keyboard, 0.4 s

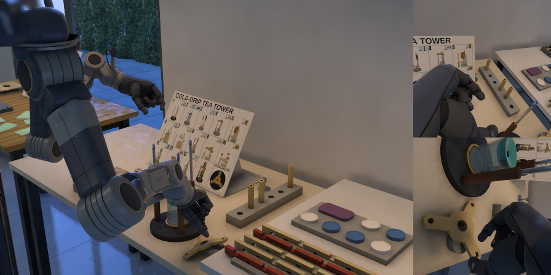R -19 687 1155, 52 85 -9, -8 15 98, 14, tips 15 26 124, 16 67 125, 7 44 75, -10 40 66, -21 39 60. L -172 449 1479, 43 64 -63, -82 0 -57, 26, tips 15 -19 124, 15 -75 125, 6 -43 74, -10 -40 66, -22 -39 59. Base. Camera 772, -1 35 94, 100 2 0

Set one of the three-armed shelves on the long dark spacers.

R> a5 f22 w7 L> x1
